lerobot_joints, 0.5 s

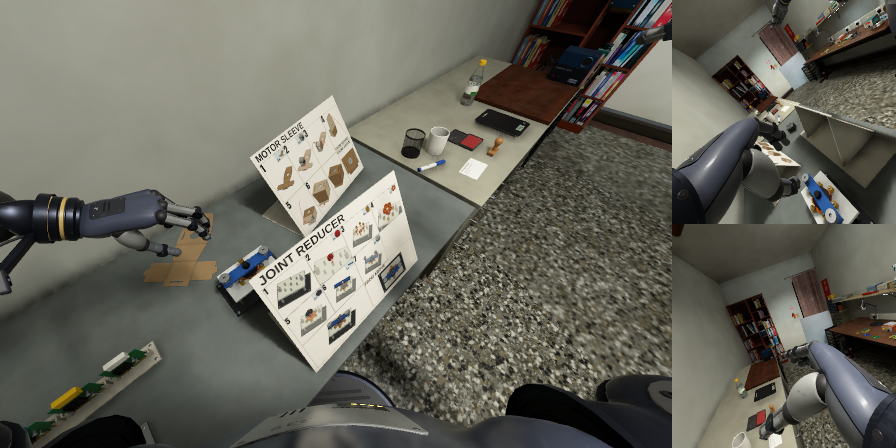R joints 41 87 -1 132 35 -92 120, 469 -468 585, 91 -5 -40, 8 -95 31, 96, tips 15 -12 123, 21 106 124, 4 106 125, -13 107 122, -28 104 102. L joints 49 97 -54 128 139 -41 -60, 384 244 298, 14 -35 -93, -36 85 -38, 48, tips 15 -15 124, 24 -79 126, 6 -78 125, -10 -41 66, -22 -39 59. Torso joints 673. Base. Camera 125 -5 656, 62 -4 -79, -6 -100 0
{"right_j1.pos": 40.9, "right_j2.pos": 87.4, "right_j3.pos": -0.7, "right_j4.pos": 131.6, "right_j5.pos": 35.4, "right_j6.pos": -92.5, "right_j7.pos": 120.1, "right_grip.pos": 100, "right_thumb_x.pos": 14.9, "right_thumb_y.pos": -12.0, "right_thumb_z.pos": 123.1, "right_index_x.pos": 21.1, "right_index_y.pos": 105.7, "right_index_z.pos": 124.2, "right_middle_x.pos": 3.9, "right_middle_y.pos": 106.3, "right_middle_z.pos": 125.3, "right_ring_x.pos": -12.5, "right_ring_y.pos": 106.7, "right_ring_z.pos": 121.6, "right_little_x.pos": -28.2, "right_little_y.pos": 104.4, "right_little_z.pos": 102.2, "left_j1.pos": 49.4, "left_j2.pos": 96.5, "left_j3.pos": -54.5, "left_j4.pos": 127.5, "left_j5.pos": 139.2, "left_j6.pos": -40.9, "left_j7.pos": -60.4, "left_grip.pos": 50, "left_thumb_x.pos": 14.9, "left_thumb_y.pos": -15.2, "left_thumb_z.pos": 124.4, "left_index_x.pos": 23.9, "left_index_y.pos": -78.7, "left_index_z.pos": 125.6, "left_middle_x.pos": 6.3, "left_middle_y.pos": -78.3, "left_middle_z.pos": 125.5, "left_ring_x.pos": -9.8, "left_ring_y.pos": -40.5, "left_ring_z.pos": 66.1, "left_little_x.pos": -21.5, "left_little_y.pos": -38.7, "left_little_z.pos": 59.5, "t1.pos": 673.2, "forward.pos": 0.0, "left.pos": 0.0, "turn_left.pos": 0.0}

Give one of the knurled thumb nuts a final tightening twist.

{"done": true}
